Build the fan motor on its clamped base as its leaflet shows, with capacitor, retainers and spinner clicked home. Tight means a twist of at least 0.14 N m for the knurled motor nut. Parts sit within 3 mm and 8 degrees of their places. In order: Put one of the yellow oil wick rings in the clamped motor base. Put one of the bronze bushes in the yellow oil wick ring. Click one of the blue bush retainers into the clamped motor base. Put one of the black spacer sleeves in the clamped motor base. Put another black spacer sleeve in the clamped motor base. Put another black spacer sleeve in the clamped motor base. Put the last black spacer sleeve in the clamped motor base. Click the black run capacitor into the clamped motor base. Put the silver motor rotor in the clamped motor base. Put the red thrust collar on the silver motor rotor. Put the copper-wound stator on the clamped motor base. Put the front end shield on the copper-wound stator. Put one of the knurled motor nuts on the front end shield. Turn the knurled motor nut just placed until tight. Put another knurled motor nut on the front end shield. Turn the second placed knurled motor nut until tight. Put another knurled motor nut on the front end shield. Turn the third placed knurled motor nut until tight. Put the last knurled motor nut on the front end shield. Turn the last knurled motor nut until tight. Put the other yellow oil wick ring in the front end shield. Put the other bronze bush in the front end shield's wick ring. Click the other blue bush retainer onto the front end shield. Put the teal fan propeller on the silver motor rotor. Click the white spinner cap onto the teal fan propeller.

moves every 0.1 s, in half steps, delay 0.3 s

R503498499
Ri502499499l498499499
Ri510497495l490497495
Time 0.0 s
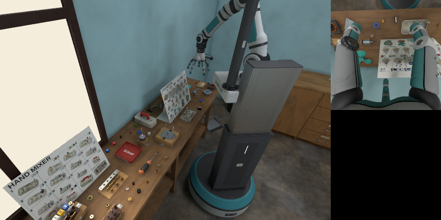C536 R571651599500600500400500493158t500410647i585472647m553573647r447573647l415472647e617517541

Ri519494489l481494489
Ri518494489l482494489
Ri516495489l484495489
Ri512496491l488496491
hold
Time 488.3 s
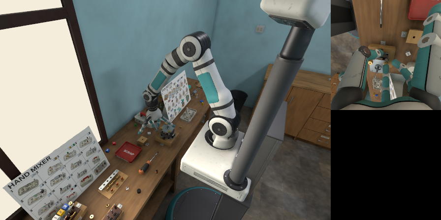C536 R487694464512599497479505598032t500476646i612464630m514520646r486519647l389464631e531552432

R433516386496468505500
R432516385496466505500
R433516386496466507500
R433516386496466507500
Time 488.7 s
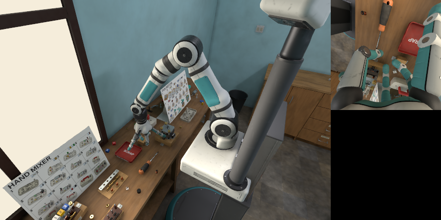C536 R471698439510600499457505590032t500476646i612464630m514520646r486519647l389464630e523553421

R431514387496466505500
R431514387496466505500
R433516386498466506500
R433516386498466506500
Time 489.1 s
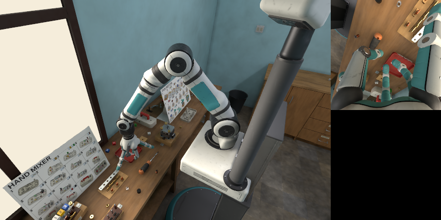C536 R455702413507600499435505576032t500476646i612464630m514520646r486519647l389464630e514557410

R431514387498466506500
R431514387498468506500
R431516387498470506500
R433516388499474504500
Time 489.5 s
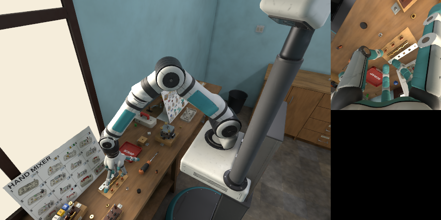C536 R440706387504600500417504556032t500476646i612464630m514520646r486519647l389464630e505565398

R436514391499476504500
R440512399499478504500
R453508420499484504500
R468506445499490504500
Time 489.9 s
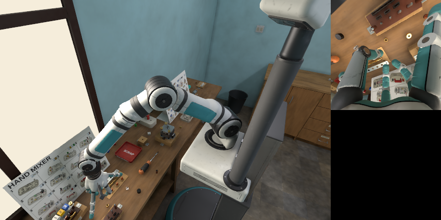C536 R424710362502600500407502537032t500476646i612464630m514520646r486519647l389464630e498578385

R484502471
R496498492
hold
hold
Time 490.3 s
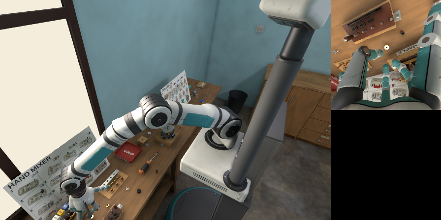C536 R414712346500600501403500526032t500476646i612464630m514520646r486519647l389464630e493590376

R502498501
hold
R502508501
R503528503
R502544505
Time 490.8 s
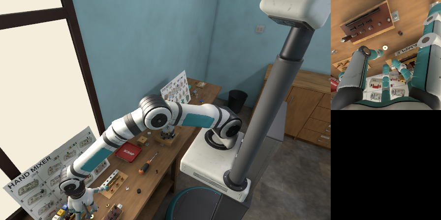C536 R414712346500600500404500526032t500476646i612464630m514520646r486519647l389464630e493591375

R502550505500500500500
R503548503
R502540501
R502532501
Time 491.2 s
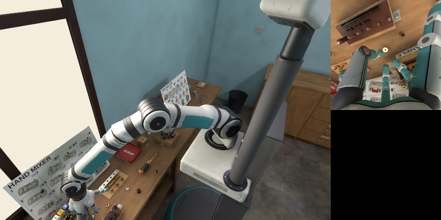C536 R413718346500600500404500526032t500476646i612464630m514520646r486519647l389464630e491595375

R504526501
R504520501
R503514499
R502510501
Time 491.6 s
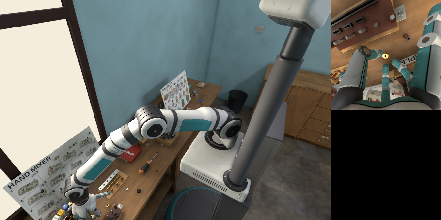C536 R414728346500600500404500526032t500476646i612464630m514520646r486519647l389464630e489602374

hold
Rm499502501
hold
Rt500503500i501500499m498500501r502497500l499500499
